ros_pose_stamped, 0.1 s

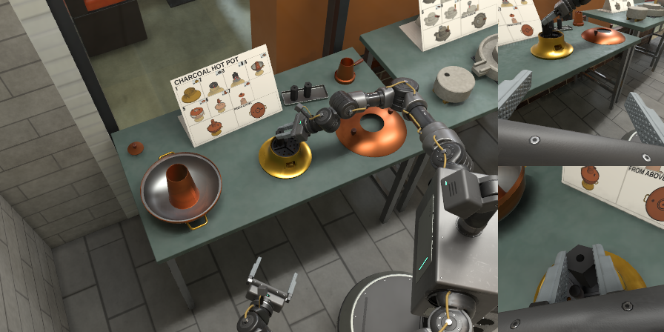R 642 -443 140, 83 0 -56, 0 -100 0, 28. L 542 132 206, -12 -97 -20, -97 16 -18, 110. Base. Camera 436 681 1623, 16 -53 -83, -97 -23 -4
right_pose: {position: {x: 0.6423, y: -0.4431, z: 0.1396}, orientation: {x: -0.884, y: 0.001, z: -0.468, w: 0.001}}
right_gripper: {position: 0.0283}
left_pose: {position: {x: 0.5423, y: 0.1323, z: 0.2065}, orientation: {x: 0.458, y: -0.626, z: 0.460, w: 0.432}}
left_gripper: {position: 0.1100}
base: {forward: 0.0000, left: 0.0000, turn_left: 0.000}

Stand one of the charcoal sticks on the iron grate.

right_pose: {position: {x: 0.6427, y: -0.4426, z: 0.1356}, orientation: {x: -0.884, y: 0.001, z: -0.468, w: 0.000}}
right_gripper: {position: 0.0000}
left_pose: {position: {x: 0.5422, y: 0.1327, z: 0.2066}, orientation: {x: 0.458, y: -0.626, z: 0.460, w: 0.432}}
base: {forward: -0.0002, left: 0.0000, turn_left: 0.000}
